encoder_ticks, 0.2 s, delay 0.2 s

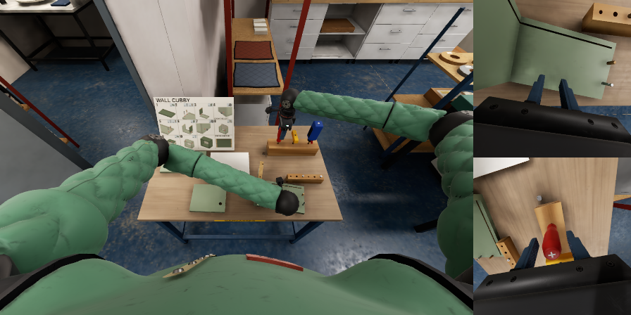R joints 68 44 -90 95 72 -76 -37, 785 -234 160, 0 0 -100, 100 0 0, 56. L joints 57 9 -110 111 27 -86 104, 451 -190 56, 38 -7 -92, -18 -98 0, 30. Torso joints 890. Base. Head 0 54. Camera 138 -5 858, 57 0 -82, 0 -100 0
2823,2551,1023,3129,2865,1182,1631,56,2693,2152,792,3312,2351,1068,3229,30,890,0,0,2048,2048,2668

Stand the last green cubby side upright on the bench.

2824,2552,1023,3130,2866,1181,1632,56,2694,2154,794,3316,2353,1065,3228,30,890,0,0,2048,2048,2667
